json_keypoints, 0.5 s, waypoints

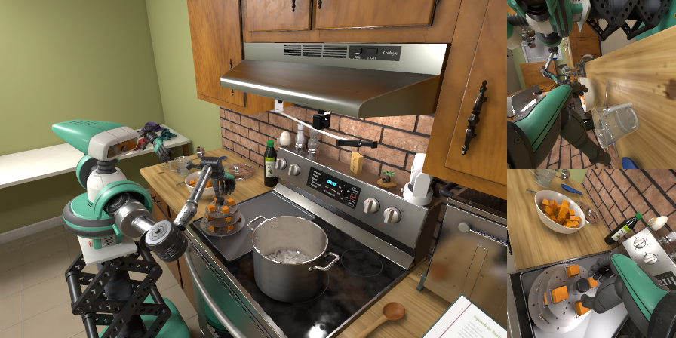R 422 -257 165, 0 1 -100, 79 62 0, 39, tips 15 19 124, 21 74 125, 4 74 125, -12 75 122, -28 77 109. L 467 437 108, 65 -44 -62, 57 82 1, 96, tips 15 25 116, 21 -119 116, 4 -119 118, -12 -120 114, -29 -116 94. Base. Camera -96 -1217 784, 53 74 -42, 80 -60 -3
{"right": {"points": [422.2, -258.0, 285.0, 398.9, -275.6, 164.8, 445.7, -238.8, 165.1], "thumb": [14.6, 19.5, 124.2], "index": [21.0, 73.8, 125.2], "middle": [4.0, 74.2, 125.2], "ring": [-12.4, 75.3, 121.8], "little": [-27.6, 77.3, 109.4]}, "left": {"points": [389.2, 490.1, 182.7, 499.9, 484.9, 108.7, 434.1, 389.4, 107.9], "thumb": [14.8, 24.8, 115.9], "index": [20.8, -118.7, 116.5], "middle": [3.9, -119.3, 117.5], "ring": [-12.0, -119.9, 113.7], "little": [-28.6, -115.5, 93.6]}, "base": [0.0, 0.0, 0.000]}

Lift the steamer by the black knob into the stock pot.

{"right": {"points": [422.8, -251.2, 256.1, 398.4, -269.1, 136.3, 445.4, -232.8, 136.0], "thumb": [14.6, 19.6, 124.3], "index": [21.0, 74.0, 125.3], "middle": [4.0, 74.7, 124.9], "ring": [-12.5, 75.2, 121.7], "little": [-27.6, 77.2, 109.4]}, "left": {"points": [389.1, 490.3, 182.8, 499.7, 484.9, 108.8, 434.1, 389.6, 108.0], "thumb": [14.9, 25.9, 115.3], "index": [20.7, -118.7, 116.5], "middle": [3.8, -119.5, 117.5], "little": [-28.5, -115.7, 93.5]}}
